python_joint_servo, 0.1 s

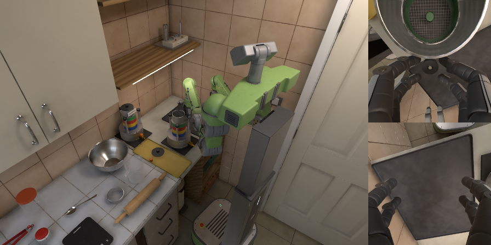R joints 15 -28 88 56 111 158 11, 444 -296 190, 0 0 -100, 8 100 0, 105, tips 19 -61 146, 18 61 146, -18 61 147, -18 -61 147. L joints -32 8 80 23 121 146 -48, 494 -66 234, 0 0 -100, 93 -37 0, 29, tips 18 22 147, 18 -22 146, -18 -22 147, -18 23 147. Torso joints 845. Base. Camera -390 875 1221, 54 -55 -63, -71 -71 0
right.servo_j([0.259, -0.481, 1.529, 0.981, 1.944, 2.749, 0.195])
right.gripper.move(0.105)
right.move_thumb(0.019, -0.061, 0.146)
right.move_index(0.018, 0.061, 0.146)
right.move_middle(-0.018, 0.061, 0.147)
right.move_ring(-0.018, -0.061, 0.147)
left.servo_j([-0.566, 0.143, 1.402, 0.405, 2.118, 2.548, -0.832])
left.gripper.move(0.029)
left.move_thumb(0.018, 0.022, 0.147)
left.move_index(0.018, -0.022, 0.146)
left.move_middle(-0.018, -0.022, 0.147)
left.move_ring(-0.018, 0.023, 0.147)
torso.move(0.845)
base.move(0.000, 0.000, 0.000)

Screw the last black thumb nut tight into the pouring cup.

right.servo_j([0.259, -0.486, 1.532, 0.984, 1.943, 2.750, 0.194])
right.gripper.move(0.106)
right.move_thumb(0.018, -0.061, 0.146)
right.move_index(0.018, 0.061, 0.147)
right.move_ring(-0.018, -0.062, 0.147)
left.servo_j([-0.573, 0.075, 1.465, 0.419, 2.101, 2.569, -0.841])
left.move_thumb(0.018, 0.022, 0.146)
left.move_middle(-0.018, -0.023, 0.147)
